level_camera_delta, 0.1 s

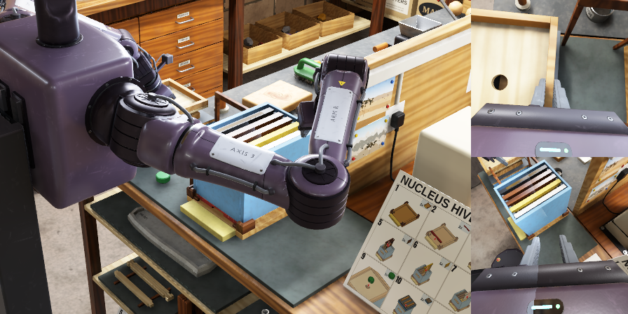R 183 779 1349, -12 76 63, 98 0 19, 35. L -170 1019 1861, 40 86 32, 64 -1 -77, 14. Base. Camera 1148, 1 53 85, 100 -2 0

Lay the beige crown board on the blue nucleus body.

R500500499500500500500 L499455500501500500487 B500500500
